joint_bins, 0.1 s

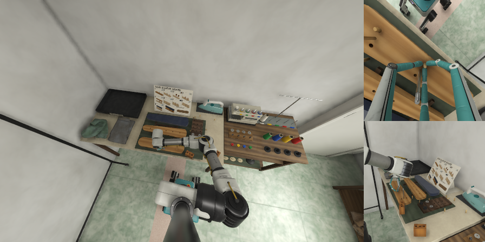R joints 62 -13 -102 85 63 -82 0, 353 287 844, -1 2 -100, -23 97 2, 12, tips 0 -12 199, 11 6 199, -10 7 199. Torso joints 486. Base. Camera 41 15 1994, 48 11 -87, 23 -97 0

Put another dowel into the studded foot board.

132 129 133 134 131 122 130 26 128 128 128 128 128 128 128 128 128 128 128 128 128
